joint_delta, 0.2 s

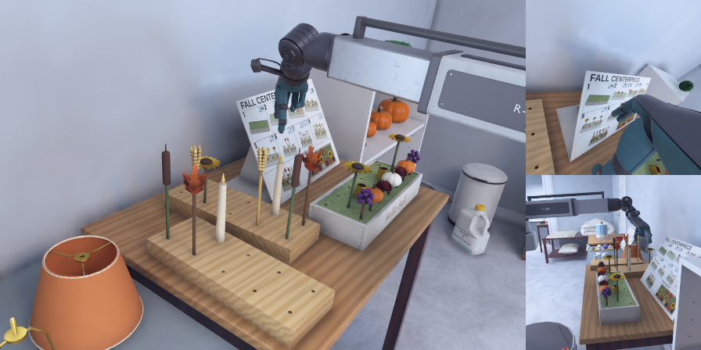R joints 32 92 169 -29 -67 54, 637 -449 248, 0 -1 -100, 18 -98 1, 82, tips 15 -1 122, 24 96 122, 7 96 123, -9 31 78, -19 32 70. Torso joints 689. Base. Camera 509 574 579, 14 -89 -42, -98 -19 9

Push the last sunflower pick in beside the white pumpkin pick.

R458502522490490527501t500500500i500500500m500500500r500500500l500500500 B500500500
